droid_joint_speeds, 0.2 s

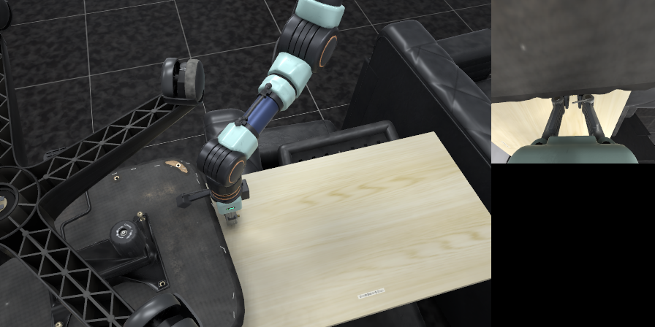R joints -54 17 65 2 -84 -141, 245 348 16, -4 -1 -100, 26 -97 0, 11. Torso joints 375. Base. Camera 213 749 852, 0 -55 -84, -100 1 0

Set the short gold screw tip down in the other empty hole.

[-0.19, -0.27, 0.69, -0.24, -0.15, 0.13, 1.00, 0.000, 0.000, 0.000, 0.00]
